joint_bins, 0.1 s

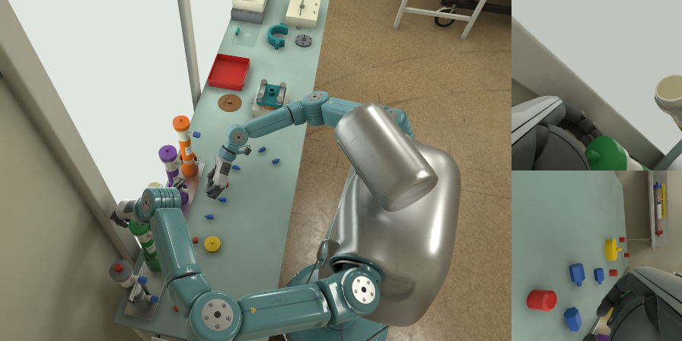R joints 66 31 -74 75 103 -42 -106, 588 -71 31, 56 25 -79, -40 92 0, 14, tips 18 26 107, 17 67 107, 6 44 74. L joints 120 41 -104 90 74 -69 59, 626 226 282, -1 0 -100, -100 -10 1, 57, tips 15 -11 124, 21 -82 125, 4 -82 125. Torso joints 259. Base. Camera 194 563 1254, 18 -52 -83, -93 -36 3

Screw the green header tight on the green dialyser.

128 128 128 128 128 128 128 39 128 128 128 128 128 128 128 128 128 130 114 123 118 129 107 163 150 128 128 128 128 128 128 128 128 128 128 128 128 128
